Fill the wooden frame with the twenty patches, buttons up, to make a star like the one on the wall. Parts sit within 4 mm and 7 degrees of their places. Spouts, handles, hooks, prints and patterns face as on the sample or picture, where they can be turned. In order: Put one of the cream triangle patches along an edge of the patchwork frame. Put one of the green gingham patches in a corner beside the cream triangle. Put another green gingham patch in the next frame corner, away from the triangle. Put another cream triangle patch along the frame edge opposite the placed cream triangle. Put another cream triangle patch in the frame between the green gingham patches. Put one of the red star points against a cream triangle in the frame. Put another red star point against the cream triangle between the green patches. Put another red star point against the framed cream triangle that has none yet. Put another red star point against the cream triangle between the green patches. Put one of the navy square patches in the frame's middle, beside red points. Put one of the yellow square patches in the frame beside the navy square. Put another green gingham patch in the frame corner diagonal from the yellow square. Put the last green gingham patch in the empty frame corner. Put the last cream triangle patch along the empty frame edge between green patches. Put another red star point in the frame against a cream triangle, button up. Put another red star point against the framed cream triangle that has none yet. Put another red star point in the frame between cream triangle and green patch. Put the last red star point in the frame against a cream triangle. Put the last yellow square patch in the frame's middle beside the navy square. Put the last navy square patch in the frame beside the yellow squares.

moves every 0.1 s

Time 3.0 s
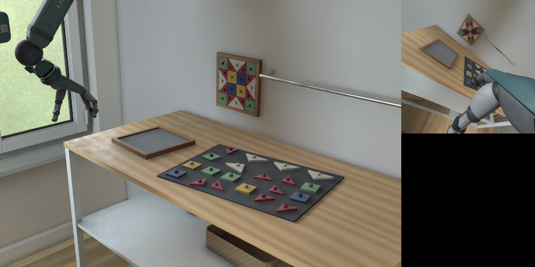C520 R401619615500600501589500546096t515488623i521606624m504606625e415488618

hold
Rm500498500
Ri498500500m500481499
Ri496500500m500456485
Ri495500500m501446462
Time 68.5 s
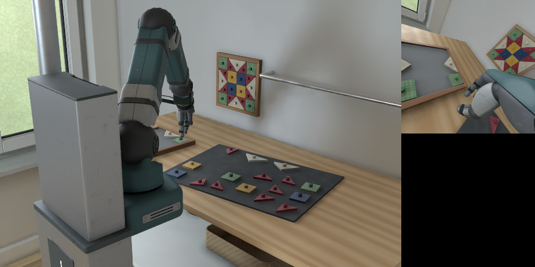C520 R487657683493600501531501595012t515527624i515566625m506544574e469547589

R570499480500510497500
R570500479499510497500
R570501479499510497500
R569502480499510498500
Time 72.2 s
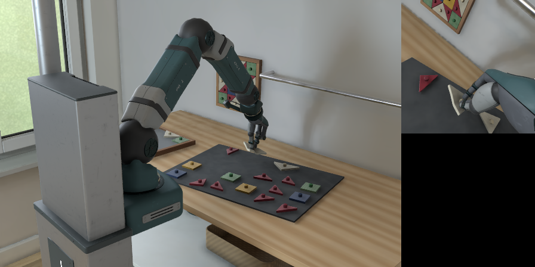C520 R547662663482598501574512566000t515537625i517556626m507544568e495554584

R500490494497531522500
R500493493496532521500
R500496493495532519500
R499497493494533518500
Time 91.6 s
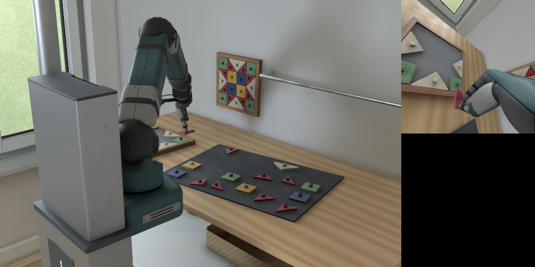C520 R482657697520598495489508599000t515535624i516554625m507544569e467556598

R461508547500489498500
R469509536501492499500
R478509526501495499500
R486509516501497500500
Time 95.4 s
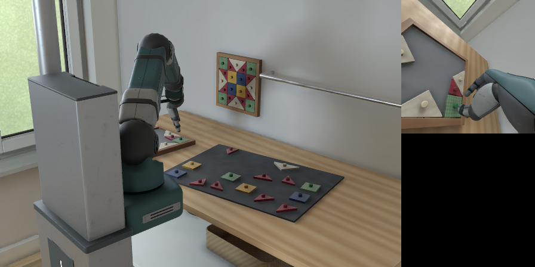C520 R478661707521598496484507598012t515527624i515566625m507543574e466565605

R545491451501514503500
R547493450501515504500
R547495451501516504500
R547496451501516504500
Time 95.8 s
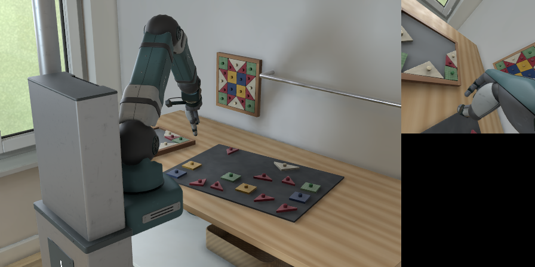C520 R496658687515599495505504600012t515527624i515566625m507543574e473551592

R547497450501516503500
R547498450501517503500
R548499449502517503500
R548500449502518503500
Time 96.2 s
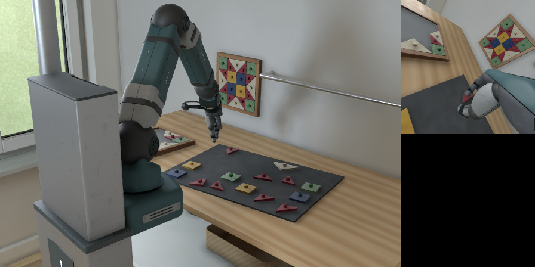C520 R514657666509599495528502596012t515527624i515566625m507543574e479543581

R548501449502518503500
R548502449502519503500
R548503449502519503500
R548504450502519502500
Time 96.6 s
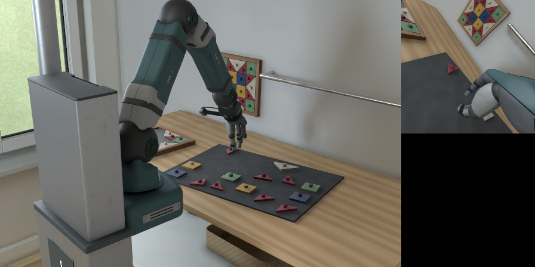C520 R532658646503600497553501585012t515527624i515566625m507543574e484540572

R544506453502517502500
R539506458502515501500
R531506468501512501500
R522507476501508501500
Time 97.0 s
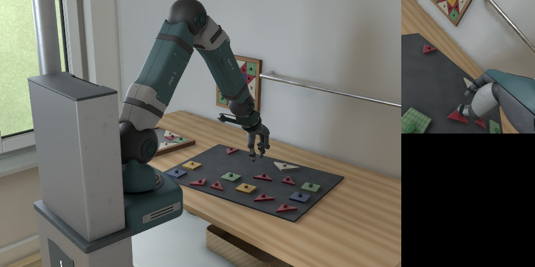C520 R547660630500600500570500572012t515527624i515566625m507543574e490539567

R515508485500505500500
R509507490500503500500
R505504495
R502502498
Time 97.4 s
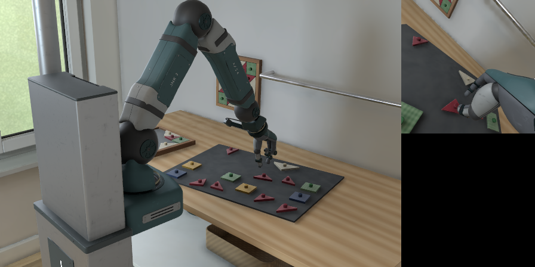C520 R551663625500600500574500568012t515527624i515566625m507543574e493540566

hold
hold
hold
R501507499
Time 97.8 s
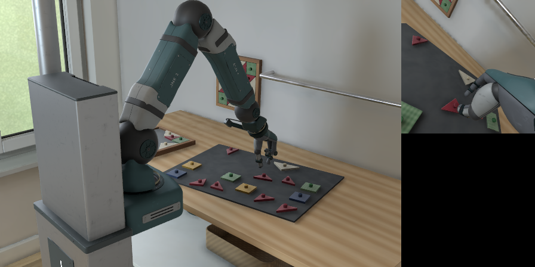C520 R551663625500600500574500568012t515527624i515566625m507543574e493540566

R501515499
R501519499
R501518500t500504500i500496500
R500514500
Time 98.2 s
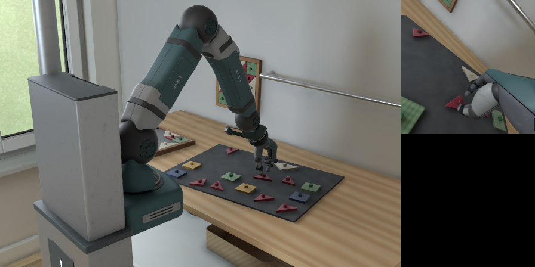C520 R552670625500600500574500568010t515529624i515564625m507543574e496544569

R500509500i500496500
R500505499t500503500i500496500
Ri500496500
Rt500503500i501496500
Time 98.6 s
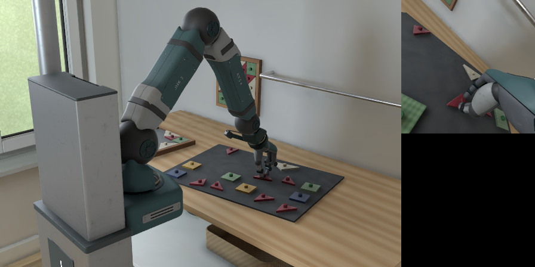C520 R552672625500600500574500568004t515532624i516560625m507543574e498545570

Rt500501500i500499500
Rt500502500i500497499
Rt500502499m500500498
Rm500500497
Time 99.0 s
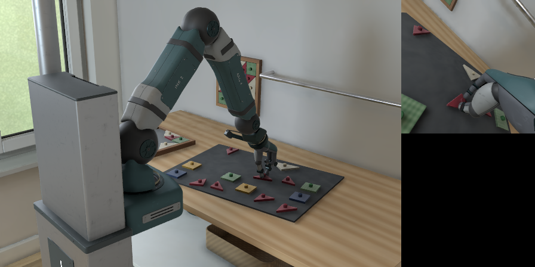C520 R552672625500600500574500568003t515532624i516559625m507543573e498545570

Rm500500497
R500499500m500500497
R499492501
R497484503t500502500i500498499
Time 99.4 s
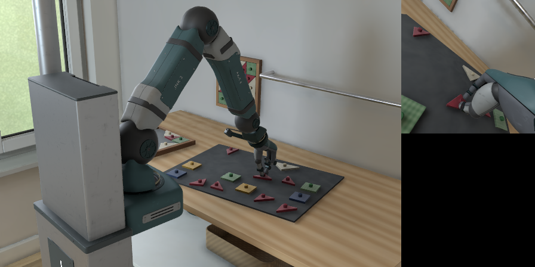C520 R551670625500600500574500568001t515534623i516557625m507543569e497545570

R487477513501497501500m500500499
R475475525501495502500t500501501i500499501m499500505
R471481528501494502500t500502501
R482491517t500503501i500498501
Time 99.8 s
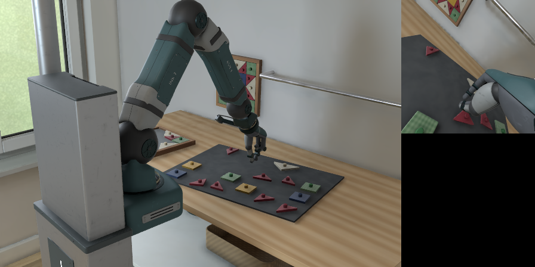C520 R542662634498600501569500572000t515535624i516556625m506543574e490540569

R494498506t500504500i501496500
Rt500505500i501495500
R500500500t500502500i500498500
Rt499489500i498513500
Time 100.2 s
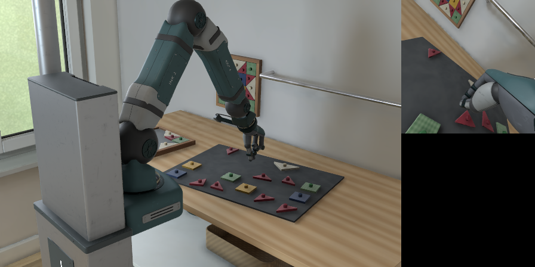C520 R542661634498600501569500572000t515539625i517553626m506543574e489540569

Ri499509499
Ri499511499
Rt500496500
hold
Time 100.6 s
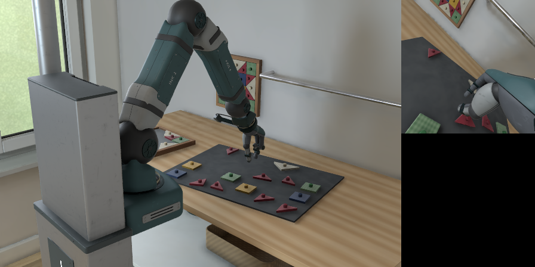C520 R542661634498600501569500572011t515528625i515565625m506544574e489540569

Ri500502500
hold
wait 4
R506498494500501500500
R512497487499502499500
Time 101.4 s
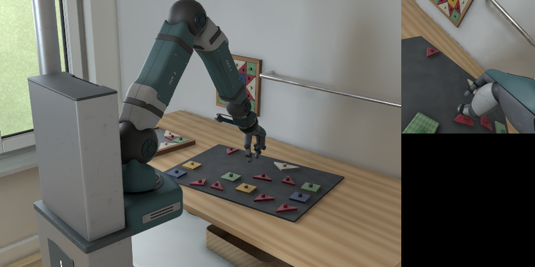C520 R544661633498600501570500571012t515527625i516566625m506544574e489540569

R517499482499503499500
R518502481499504499500
R516504484
R511505489500502499500
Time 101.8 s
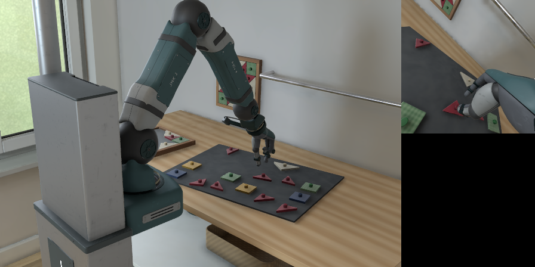C520 R550662626500600500573500568012t515527625i516566625m506544574e492540566

R506504494
hold
hold
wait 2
R500508500
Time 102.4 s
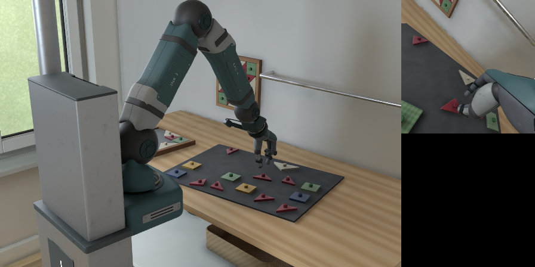C520 R551663625500600500573500568012t515527625i516566625m506544574e493540566

R500515500
R501519500
R501518499t501506500i500496500
R500514499500500500500
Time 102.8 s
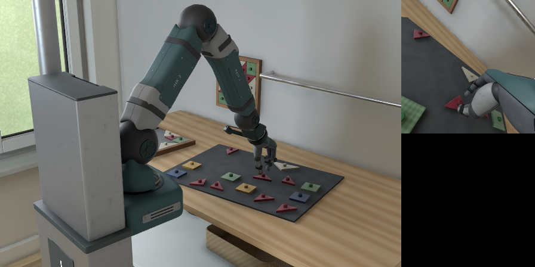C520 R551670625500600500573500568010t515529625i516565625m506544574e496544569

R500509500t500506500i500496500
R500504500t500505500i500495500
Rt500505500i500495500
Rt500501500i500499500
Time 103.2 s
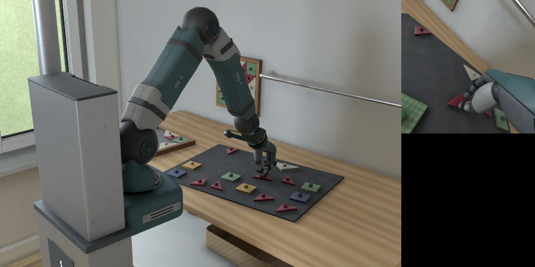C520 R551672625500600500573500568002t515535625i516561626m506543574e497545570

Rt500504498i500496498m500500499
Rm500500497
Rt500506498i501496499
Rm500500497
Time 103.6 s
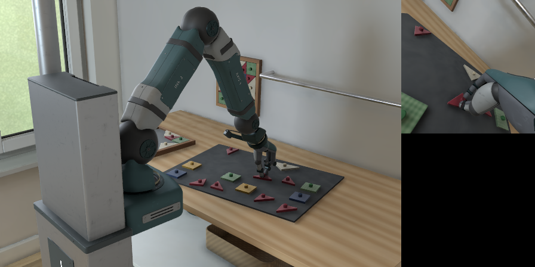C520 R551672625500600500573500568000t515536624i516559625m506544572e497545570

Rt500505499m500500497
R500500500
R500493501
R497485503
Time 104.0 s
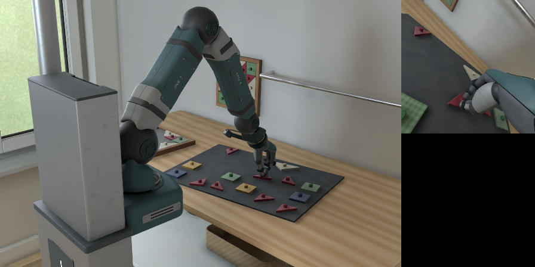C520 R551671625500600500573500568000t515538624i516558625m506544569e497544570

R487477513501497501500i500497499m500500499
R475474524501495502500
R463477537501493503500
R455482544502492504500t501502500
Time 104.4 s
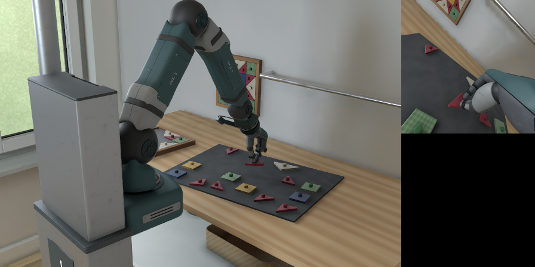C520 R542661634498600501569501572000t515538624i516557625m506544569e489540569

R451488548502491504500
R449491550502492504500
R449493550502492505500
R448495550501493505500
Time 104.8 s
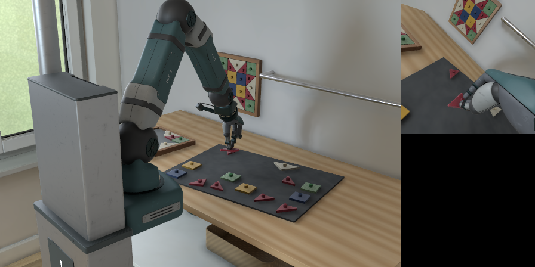C520 R522657654492600503560503580000t515538624i516557625m506544569e481540575

R448497550501493505500
R448498551501493505500
R448500550501494505500
R448501550501495505500
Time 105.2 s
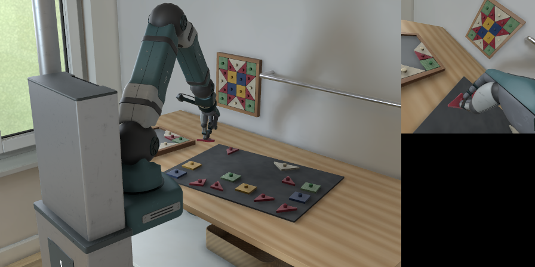C520 R502656674485599502552506585000t515538624i516557625m506544569e475544584

R449503550501495505500
R449505549501496505500
R452507546501496504500
R457508541500497504500
